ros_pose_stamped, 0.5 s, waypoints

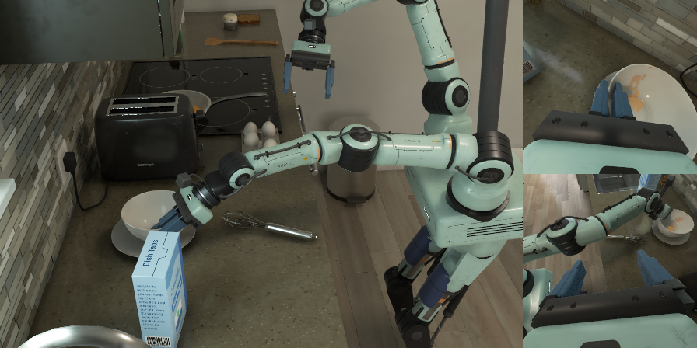R 387 25 259, 15 77 -62, 99 -9 14, 94. L 748 320 60, 79 24 -56, 34 -93 9, 13. Camera 556 1459 924, -3 -85 -53, -100 5 -2
right_pose: {position: {x: 0.3871, y: 0.0254, z: 0.2594}, orientation: {x: -0.644, y: -0.630, z: -0.359, w: 0.245}}
right_gripper: {position: 0.0937}
left_pose: {position: {x: 0.7477, y: 0.3197, z: 0.0598}, orientation: {x: -0.865, y: -0.176, z: -0.468, w: 0.041}}
left_gripper: {position: 0.0127}

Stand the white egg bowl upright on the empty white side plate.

right_pose: {position: {x: 0.3881, y: 0.0255, z: 0.2585}, orientation: {x: -0.645, y: -0.629, z: -0.361, w: 0.241}}
right_gripper: {position: 0.0940}
left_pose: {position: {x: 0.7478, y: 0.3196, z: 0.0598}, orientation: {x: -0.867, y: -0.173, z: -0.465, w: 0.040}}
left_gripper: {position: 0.0382}
